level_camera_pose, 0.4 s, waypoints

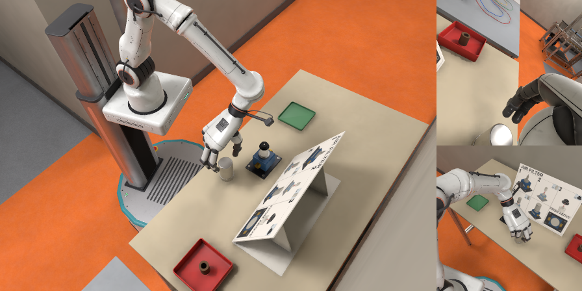R -67 993 684, -1 100 1, -82 -1 -58, 70, tips 21 21 176, 34 112 178, 9 112 178, -14 57 94, -30 55 84. Base. Camera 1103, -7 80 60, 100 9 0
R483748421499600501418499442070t500500500i500500500m500500500r500500500l500500500 B500500500

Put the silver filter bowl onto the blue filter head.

R483756421499600501418499442059t501508499i500494499m500495499r500500498l500501498
